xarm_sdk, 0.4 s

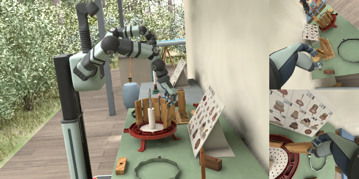R 525 -348 255, -27 15 -95, 79 -52 -31, 7, tips 13 29 104, 20 49 105, 6 49 105, -8 36 47. L 476 352 386, 0 1 -100, -37 93 1, 30, tips 12 -18 104, 20 -60 105, 6 -61 105, -8 -34 55. Base. Camera 466 -1730 686, -8 97 -24, 99 5 -10
right.set_servo_cartesian([524.6, -347.8, 254.5, -162.0, 1.2, 57.1])
right.set_gripper_position(73)
right.move_thumb(12.9, 29.3, 104.4)
right.move_index(19.8, 49.1, 105.0)
right.move_middle(5.6, 48.7, 105.1)
right.move_ring(-8.3, 35.7, 47.1)
left.set_servo_cartesian([475.6, 351.9, 386.3, 179.7, 0.3, -158.2])
left.set_gripper_position(319)
left.move_thumb(12.1, -17.6, 104.0)
left.move_index(19.6, -60.3, 105.5)
left.move_middle(5.7, -60.6, 105.0)
left.move_ring(-8.2, -33.6, 55.4)
base.move(0.0, 0.0, 0.0)

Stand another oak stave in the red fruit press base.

right.set_servo_cartesian([520.9, -338.2, 250.2, -161.9, 1.3, 57.6])
right.set_gripper_position(0)
right.move_thumb(13.9, 46.2, 98.3)
right.move_index(18.9, 41.1, 102.1)
right.move_middle(5.2, 40.1, 100.9)
right.move_ring(-8.3, 35.8, 47.0)
left.set_servo_cartesian([475.4, 352.1, 386.2, 179.7, 0.3, -158.2])
left.set_gripper_position(320)
left.move_thumb(12.4, -18.0, 103.8)
left.move_index(19.6, -59.8, 105.2)
